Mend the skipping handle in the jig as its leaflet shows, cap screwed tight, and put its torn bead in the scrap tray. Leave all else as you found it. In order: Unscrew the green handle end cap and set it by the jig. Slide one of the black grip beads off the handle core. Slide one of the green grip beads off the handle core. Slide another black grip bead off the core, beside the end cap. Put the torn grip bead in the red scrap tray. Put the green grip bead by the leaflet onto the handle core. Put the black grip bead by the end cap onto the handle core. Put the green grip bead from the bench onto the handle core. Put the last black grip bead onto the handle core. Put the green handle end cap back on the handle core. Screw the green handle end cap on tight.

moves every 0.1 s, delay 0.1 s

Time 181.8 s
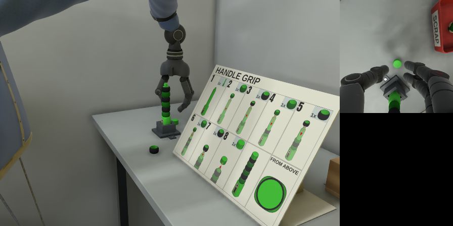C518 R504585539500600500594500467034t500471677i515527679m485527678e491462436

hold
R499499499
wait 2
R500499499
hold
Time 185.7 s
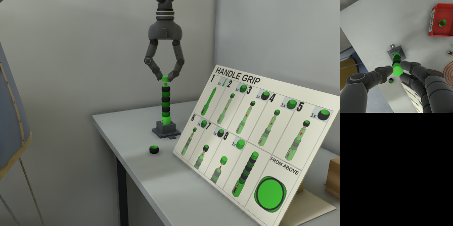C518 R495550516500600500600500493014t500481676i515517678m485519678e485434409

hold
R499499500
hold
R499501500
R500504499
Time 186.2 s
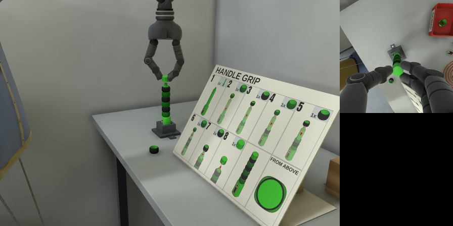C518 R495550515500600500600500493014t500481676i515517678m485519678e485434409

R500507498
R500507499
R499505500
hold
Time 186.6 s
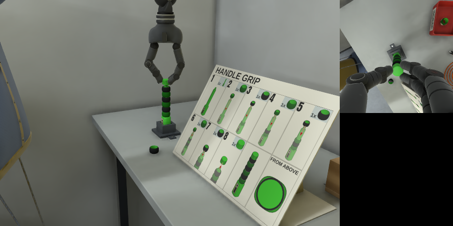C518 R495553515500600500600500493014t500481676i515517678m485519678e486436409

hold
hold
R499501501500521500500t500522490i500482493m500482493
R500501501500541500500t500523489i500481492m500481492
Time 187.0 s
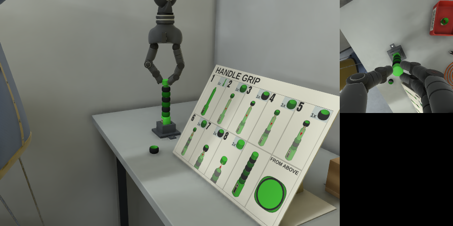C518 R495553515500600500598500481014t500481676i515517678m485518678e487437409

R500500502500549500500
R500500501500550500500i500481492
R500500501499551500500
R500500501499551500500
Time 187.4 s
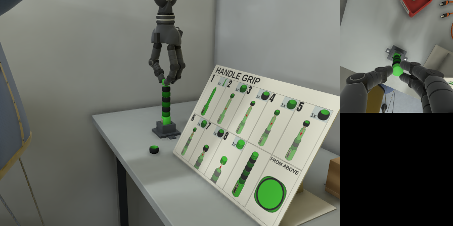C518 R495553515500600500560500420014t500481676i515517678m485518677e492445408

R500500501500551500500
R500500500500550500500e509516499
R501500500499550500500
R500500501499549500500
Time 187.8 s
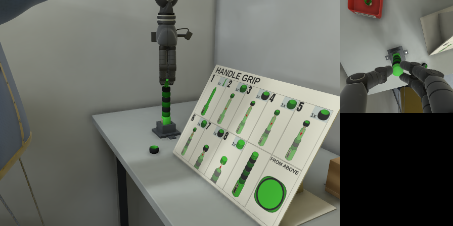C518 R496553515500600500489500401014t500481676i515517678m485518677e496451408

R500500501500547500500e501501500
R500500500500544499500e497494499
R499500499500543499500
R499500499500543500500e505509499
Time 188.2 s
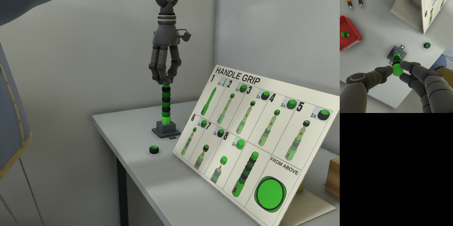C518 R496554515500600500430500429014t500481676i515517678m485518677e497452407

R500500499500543500500e498496500
R499500500500543500500
R498500499500543500500e504507499
R499500499500543500500e500500500
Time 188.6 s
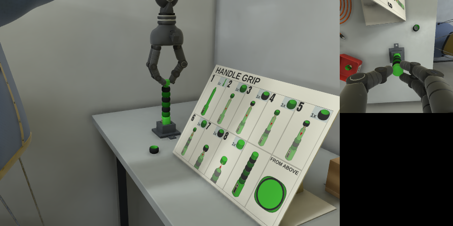C518 R496554514500600500401500485014t500481676i515517678m485518677e497453407

R499500499499542500500e497495501
R498500500499542500500
R498500500500543500500e505509499
R499500500500543500500e498496499
